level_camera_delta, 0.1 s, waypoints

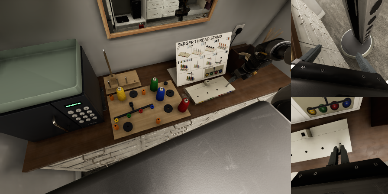R 582 629 540, -7 98 16, 94 0 35, 9. L -214 710 -78, 65 75 17, -39 51 -77, 110. Base. Head -22 57. Camera 1620, 0 84 54, 100 0 0

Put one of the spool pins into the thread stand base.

R500520500500500500491 L500500500499500500500 B500500500 E505499
